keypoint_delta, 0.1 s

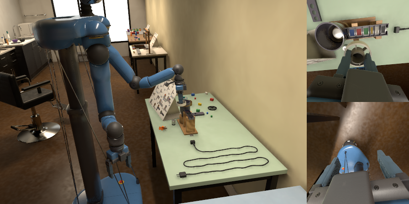R -200 748 912, 0 100 0, -73 0 -69, 94. L 162 657 1517, 8 100 -2, -14 0 -99, 34. Base. Camera 886, -2 40 92, 100 5 0

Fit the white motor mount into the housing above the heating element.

R500500500 L523493549507500534494500467 B500500500
